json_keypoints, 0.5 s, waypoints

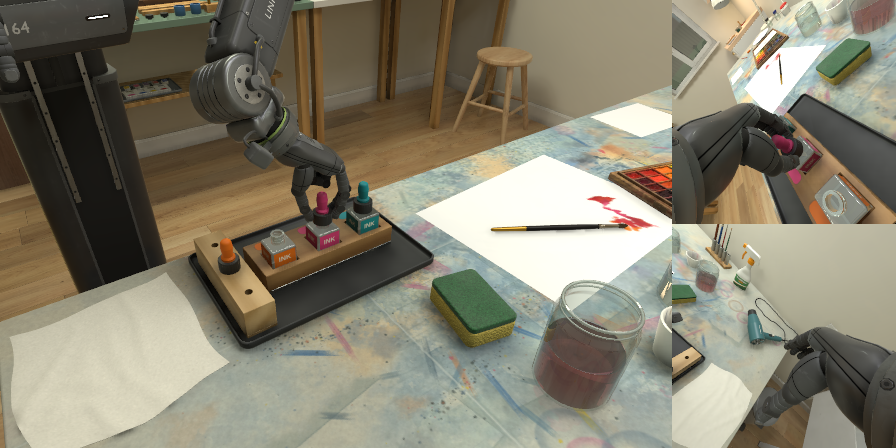R 570 -142 347, 0 0 -100, 100 0 0, 81, tips 13 -10 103, 18 89 104, 3 90 105, -11 90 102, -24 88 86. L 569 156 85, 0 0 -100, -30 -95 0, 20, tips 13 -23 105, 21 -56 105, 5 -55 105, -9 -36 47, -18 -35 43. Base. Camera 1001 -169 442, -64 52 -57, 63 77 -1
{"right": {"points": [570.4, -141.5, 467.0, 519.9, -141.5, 347.1, 620.5, -141.6, 346.9], "thumb": [12.5, -10.4, 103.3], "index": [17.8, 89.0, 104.3], "middle": [3.3, 89.6, 105.3], "ring": [-10.6, 89.9, 102.2], "little": [-23.7, 87.8, 85.8]}, "left": {"points": [569.4, 155.9, 204.7, 563.3, 137.2, 84.7, 575.3, 174.9, 84.7], "thumb": [13.1, -23.3, 104.5], "index": [20.5, -56.2, 105.5], "middle": [5.5, -54.5, 104.9], "ring": [-8.6, -36.3, 46.9], "little": [-18.4, -35.3, 42.9]}, "base": [0.0, 0.0, 0.000]}

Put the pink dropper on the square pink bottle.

{"right": {"points": [570.2, -141.6, 467.1, 519.7, -141.6, 347.1, 620.3, -141.6, 347.0]}, "left": {"points": [570.5, 158.2, 202.8, 558.6, 154.7, 82.9, 581.7, 160.3, 82.8], "thumb": [15.3, -43.2, 97.5], "index": [18.3, -44.1, 101.4], "middle": [4.4, -48.3, 101.8], "ring": [-9.0, -35.8, 46.4], "little": [-18.1, -35.4, 42.9]}}
